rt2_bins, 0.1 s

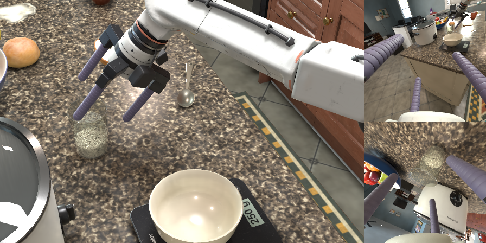R 753 -681 118, 55 -18 -82, -78 26 -58, 116. L 608 33 229, 57 -81 -12, -82 -57 0, 116. Camera 902 75 735, -29 -69 -66, -92 38 1

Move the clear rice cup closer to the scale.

0 132 127 118 128 128 128 29 128 128 128 128 128 128 0
